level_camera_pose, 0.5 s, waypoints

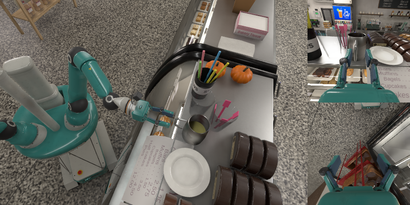R -581 843 -47, 0 100 0, 90 0 43, 96. L 69 607 297, 95 0 -32, -32 0 -95, 36. Camera 1912, 2 85 52, 100 -3 0
R355711238500600500590500543096 L517652324595500468468500405036

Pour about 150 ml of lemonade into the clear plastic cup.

L522655326594500467467500406036
